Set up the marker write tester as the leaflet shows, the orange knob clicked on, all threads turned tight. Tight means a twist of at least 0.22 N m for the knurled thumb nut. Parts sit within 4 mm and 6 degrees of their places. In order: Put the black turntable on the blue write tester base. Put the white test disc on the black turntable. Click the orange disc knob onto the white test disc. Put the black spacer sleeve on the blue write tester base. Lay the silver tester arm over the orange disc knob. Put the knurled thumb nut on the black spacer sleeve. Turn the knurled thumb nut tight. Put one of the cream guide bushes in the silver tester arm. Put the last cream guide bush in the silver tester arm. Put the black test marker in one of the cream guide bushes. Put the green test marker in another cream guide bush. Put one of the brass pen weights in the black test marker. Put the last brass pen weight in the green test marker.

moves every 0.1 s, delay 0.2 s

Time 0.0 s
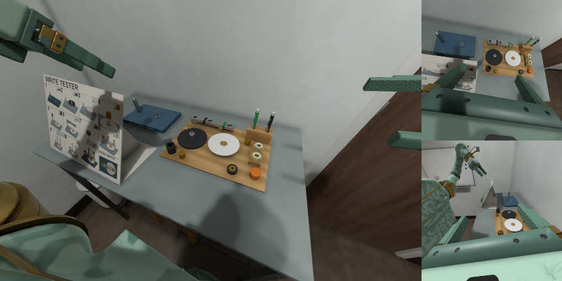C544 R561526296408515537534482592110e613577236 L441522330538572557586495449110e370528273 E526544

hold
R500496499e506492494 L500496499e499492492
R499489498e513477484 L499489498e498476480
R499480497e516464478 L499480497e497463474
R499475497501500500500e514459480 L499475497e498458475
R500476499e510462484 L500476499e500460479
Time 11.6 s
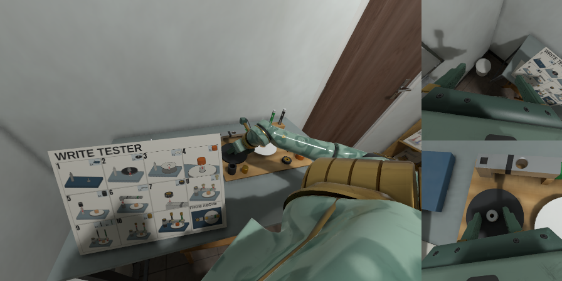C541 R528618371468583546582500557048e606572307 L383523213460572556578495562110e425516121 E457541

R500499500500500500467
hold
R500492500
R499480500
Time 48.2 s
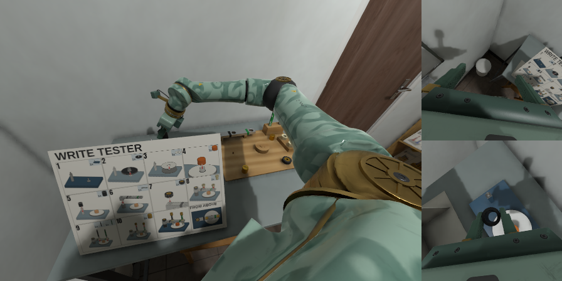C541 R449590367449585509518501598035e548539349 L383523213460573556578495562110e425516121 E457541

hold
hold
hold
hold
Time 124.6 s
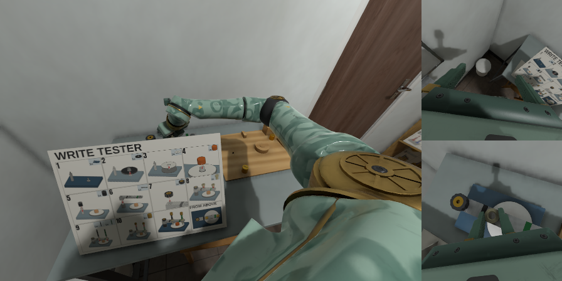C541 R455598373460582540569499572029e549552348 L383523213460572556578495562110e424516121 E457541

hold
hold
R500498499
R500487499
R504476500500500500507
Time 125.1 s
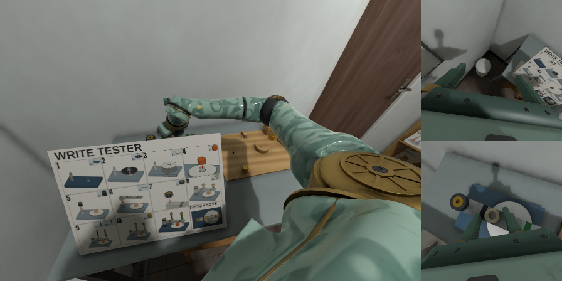C541 R456598373460583540569498572048e549552348 L383523213460572556578495562110e424516121 E457541

R521477503500502500500
R539487506500505500500
R550497508500506500500
R554504509500506500500
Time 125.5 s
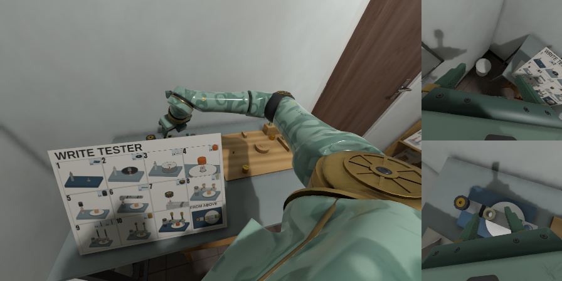C541 R459591373461583540570498571055e553549348 L383523213460573556578495562110e425516121 E457541

R556507509499507500500
R556507508499507500500
R555506508500507500500
R555507508500507500500
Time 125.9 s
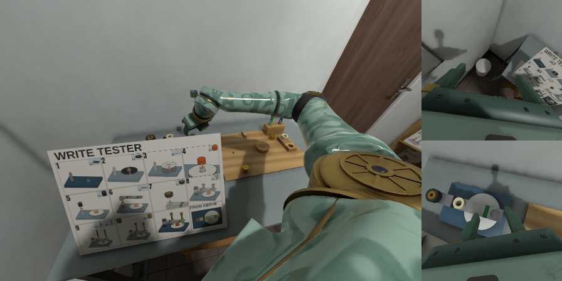C541 R483592377465583544577499564055e572547344 L383523213460573556579495562110e425516121 E457541

R555507508500506500500
R555507509500506500500
R555507509500507500500
R555507508500507500500
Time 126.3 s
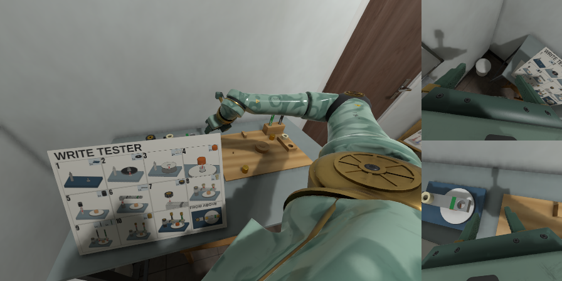C541 R503594380468582547582499557055e590544335 L383523213460572556579495562110e424516121 E457541

R556507508500506500500
R555506508500506500500e526488470
R555506508500507500500
R555507508500507500500
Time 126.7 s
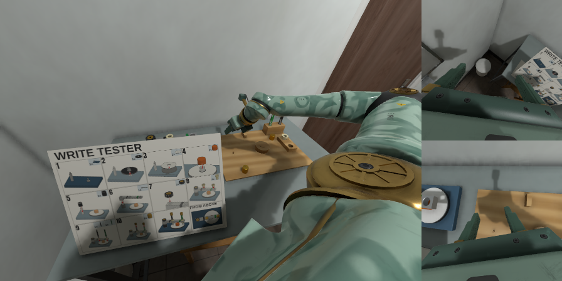C541 R529598384473582550588499548055e604537322 L383523213460572556579495562110e424516121 E457541

R555507508500507500500
R556507508500506500500
R555506509500506500500e511495479
R555506509500507500500
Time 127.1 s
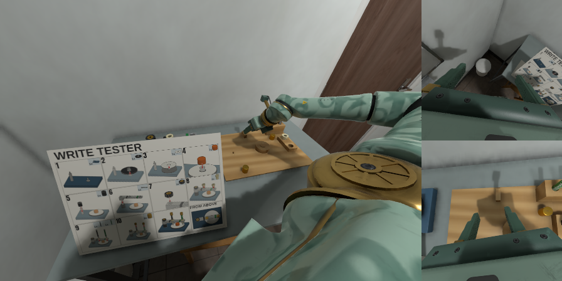C541 R552600387478582553592500539055e612532311 L383522213460572556578495562110e424516121 E457541

R555506508500507500500
R555507508500507500500
R554506508500506500500
R551506507500506500500
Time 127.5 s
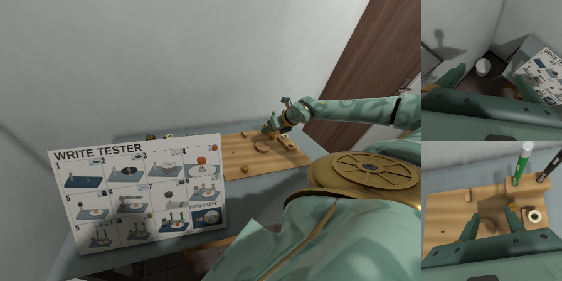C541 R576603390483582555595500530055e616530302 L383523213460572556578495562110e424516121 E457541

R543505506500505499500e503504494
R531504504500504499500
R516501502
R506500501
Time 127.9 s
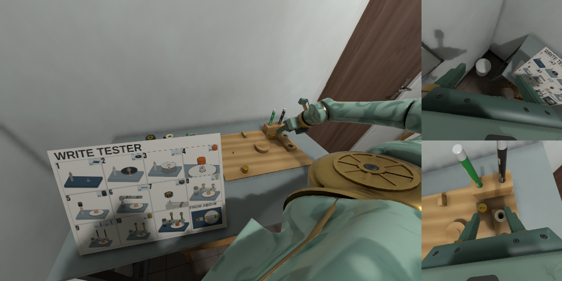C541 R595606393487582556597500523055e618530299 L383523213460572556579495562110e424516121 E457541

hold
hold
R500507500
R500515500
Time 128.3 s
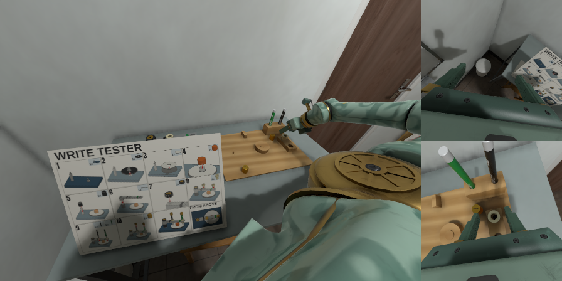C541 R598606393488582556598500522055e618531298 L383523213460572556578495562110e424516121 E457541

R500518501
R500516501
R501510500
hold
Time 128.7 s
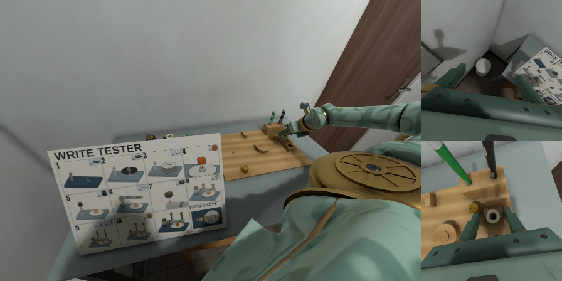C541 R598612393488582556598500522055e617532300 L383523213460573556578495562110e424516121 E457541

hold
hold
R500500500500500501460
R500500500500500501460
R500499500500501500460
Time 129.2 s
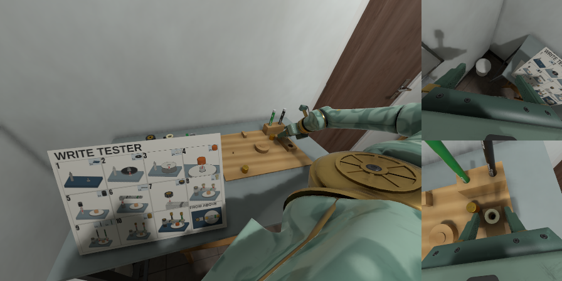C541 R598613393488582556598500522055e617533301 L383523213460572556578495562110e424516121 E457541

R500499500500500500490
R500497500500500500490
R500486499500500500490
R499473499
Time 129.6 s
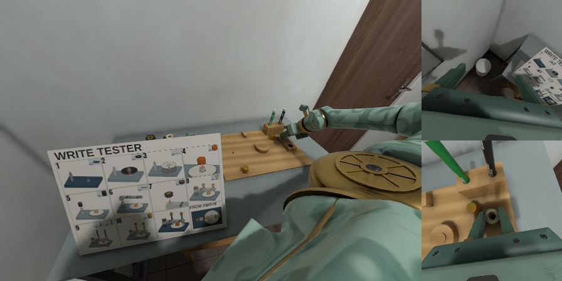C541 R598613393487582556598500522030e617533301 L383523213460572556578495562110e424516121 E457541

R492460497500499500500e504490486
R482455495500498500500
R468461493500497500500
R454473491500495500500
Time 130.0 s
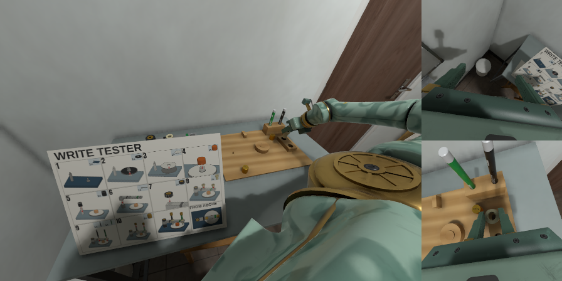C541 R597603393487582556598500522030e618530298 L383523213460572556578495562110e424516121 E457541

R445484489500494500500
R442490488500494500500e496500511
R442492488500494501500
R442492488500494501500
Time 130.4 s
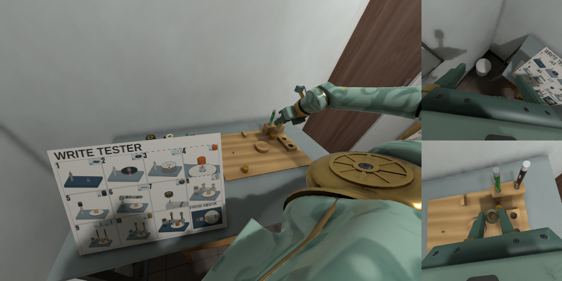C541 R580591390484582555596500528030e618525297 L383522213460573556578495562110e424516121 E457541

R443493488500494500500
R442492488500494500500
R443492488500494500500
R442492487500494500500
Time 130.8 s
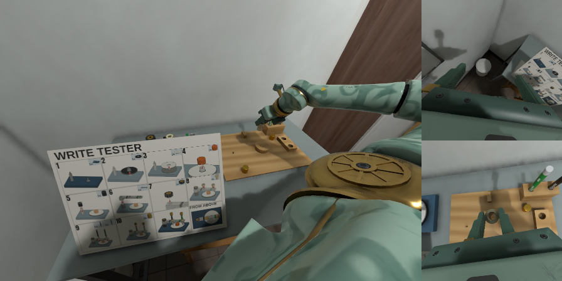C541 R555588385480582554593500536030e615526304 L383523213460573556578495562110e424516121 E457541

R443492488500495501500
R443492488500495501500
R443492488500495500500
R443492488500495500500
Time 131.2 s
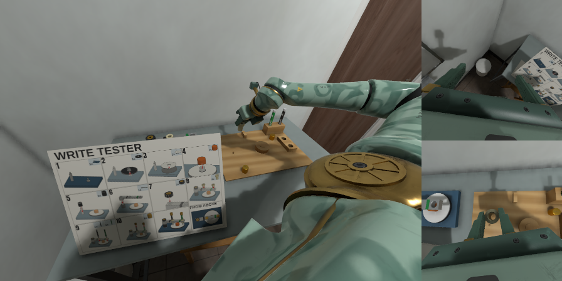C541 R531584380475582552590500543030e608532317 L383523213460572556578495562110e424516121 E457541

R443491488500495500500
R443492488500495501500
R444497488500494501500e451518529
R448504489500494500500
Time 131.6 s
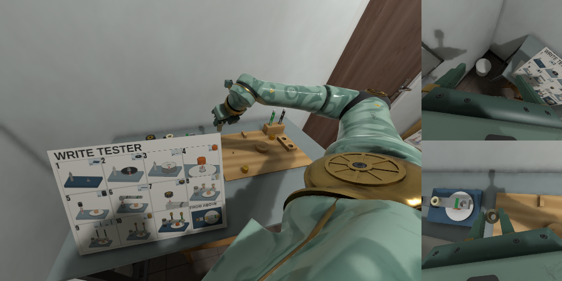C541 R507581375472582550587500549030e593542332 L383523213460573556578495562110e424516121 E457541

R465513493501495500500
R483521496
R495516498500498501500
hold
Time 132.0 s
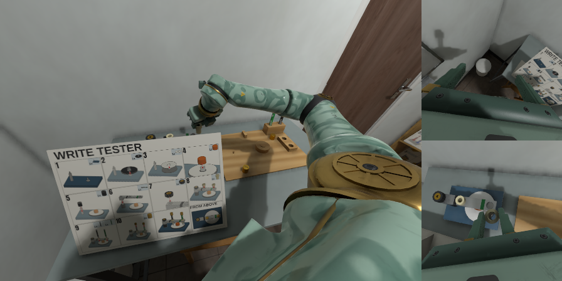C541 R488581371468582548583500555030e576549342 L383522213460573556578495562110e425516121 E457541

hold
hold
R494500509
R489501518501500499500
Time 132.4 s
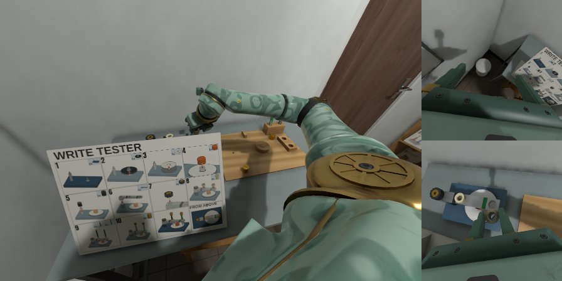C541 R485587371467582547582500557030e575551342 L383522213460573556578495562110e425516121 E457541

R486503521
R488505517
R494503509
R499501503
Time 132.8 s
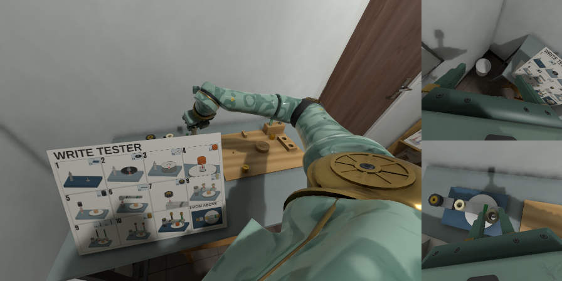C541 R482588376468582547582499557030e571552344 L383522213460573556578495562110e425516121 E457541

hold
R500499500500500499500
hold
hold
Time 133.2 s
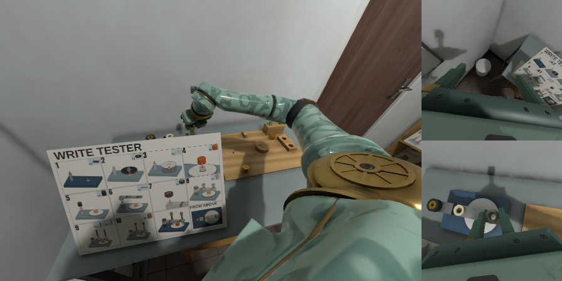C541 R480589379468582548582499557030e569553344 L383522213460572556578495562110e424516121 E457541

R501500500
R501502499
R501504499
R500505500
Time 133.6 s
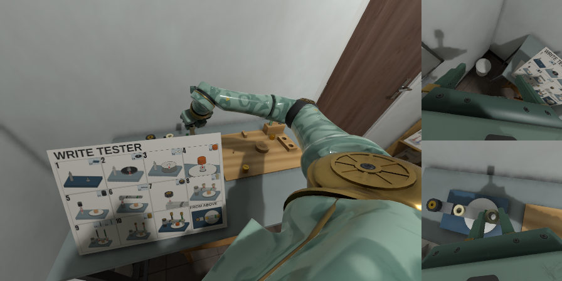C541 R480589379468582548582498557030e568553344 L383522213460573556578495562110e425516121 E457541

R500506500
R500506499
R501506499
R501507500
